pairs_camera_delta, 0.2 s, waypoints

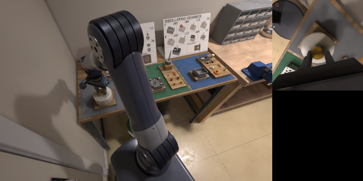R -206 7 737, 0 60 80, -95 -25 19, 37. Base. Camera 677, 0 -60 -80

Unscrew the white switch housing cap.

position x=-1 y=+1 z=-1 rotation rx=-0.5 ry=-15.2 rz=-20.6 grip=-9 | base forward=+0 left=+0 turn_left=+0.0
